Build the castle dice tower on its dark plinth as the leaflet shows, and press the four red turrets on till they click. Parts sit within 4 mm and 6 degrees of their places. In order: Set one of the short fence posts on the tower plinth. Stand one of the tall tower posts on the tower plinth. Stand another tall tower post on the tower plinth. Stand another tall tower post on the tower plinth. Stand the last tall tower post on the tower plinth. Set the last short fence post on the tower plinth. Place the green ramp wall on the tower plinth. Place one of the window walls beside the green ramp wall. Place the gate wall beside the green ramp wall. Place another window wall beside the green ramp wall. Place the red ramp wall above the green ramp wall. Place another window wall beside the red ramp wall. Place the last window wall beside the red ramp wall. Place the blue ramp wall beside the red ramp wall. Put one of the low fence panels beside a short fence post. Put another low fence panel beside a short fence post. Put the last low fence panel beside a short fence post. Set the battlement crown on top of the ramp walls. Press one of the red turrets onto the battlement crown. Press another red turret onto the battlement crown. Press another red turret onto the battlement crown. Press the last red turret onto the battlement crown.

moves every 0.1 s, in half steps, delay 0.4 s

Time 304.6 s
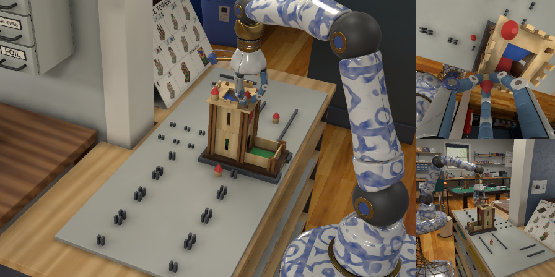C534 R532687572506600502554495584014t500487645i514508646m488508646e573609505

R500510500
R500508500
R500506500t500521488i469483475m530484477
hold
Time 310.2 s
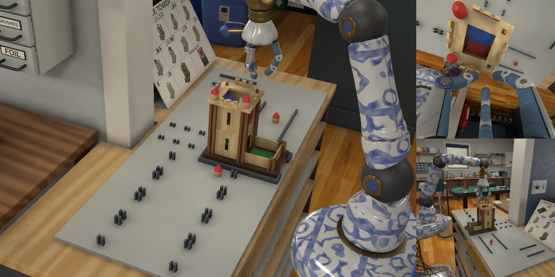C534 R541675593508600501553495584031t500476646i521512647m480511646e581609523

hold
hold
hold
hold
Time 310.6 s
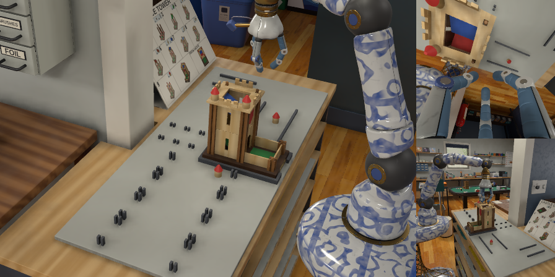C534 R544675601507600501553495584031t500476646i521512647m480511646e586609533

hold
hold
R510524519500496500500t500498500i502501500m497502500
R521550537499490502500
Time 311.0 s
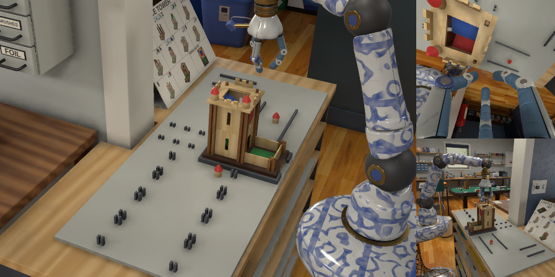C534 R544675600508600501553495584031t500476646i521512647m480511646e586609532

R529574555497482501500m498501500
R535586563499476504500
R537596568499472504500
R538598567499468504500
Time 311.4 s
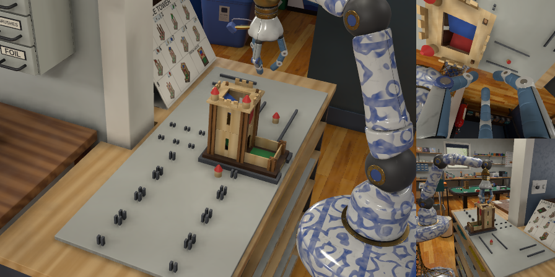C534 R545679603507600501552495586033t500476646i521512647m479512647e585610533

R538598567499466504500
R536598566500468506500
R535598563500470506500
R532598558501474504500
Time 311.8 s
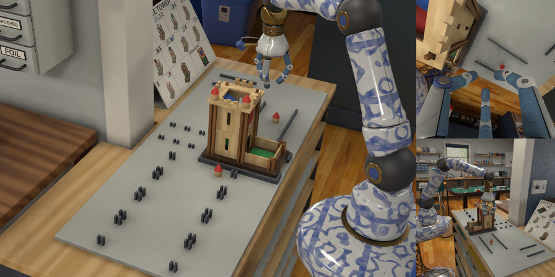C534 R552697616505600500536498593036t500475646i523513647m478513647e584614543

R524588545501480503500
R516570531501486503500
R507538515
R502512505502498501500
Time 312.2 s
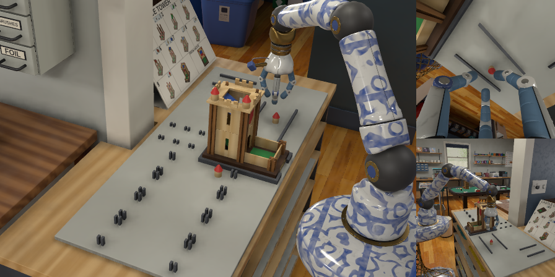C534 R560718629501600499514501599036t500475646i523513647m478513647e585624557

hold
hold
hold
R501520498
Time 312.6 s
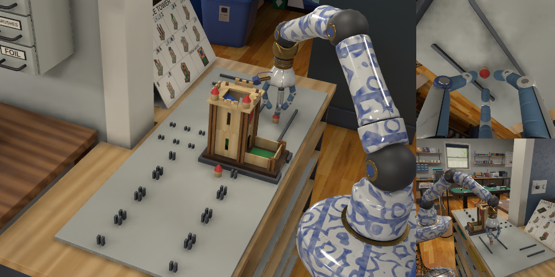C534 R563731635500600499505501600036t500475646i523513647m478513647e586632565

R501538498
R501544498
R500534500
R500520500
R500508500
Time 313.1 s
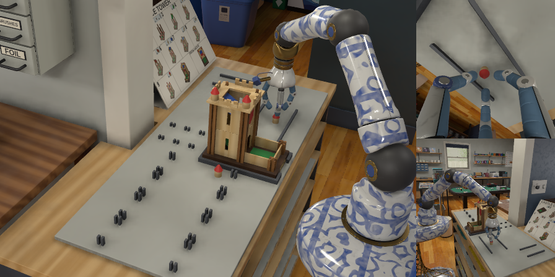C534 R563732634500600500505500600036t500475646i523513647m478513647e586632566

hold
hold
Rt500502500i497499500m502499500
R502498501t500504500i496498500m504498500
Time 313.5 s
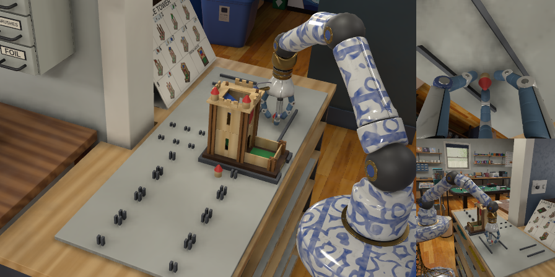C534 R563739634500600500505500600036t500475646i523513647m478513647e585635568

Ri496498500
Rt500504500i496497500m504498500
Rt500504500i496497500m504498500
Rt500504500i496497500m504498500
Rt500504500i495498500m504497500
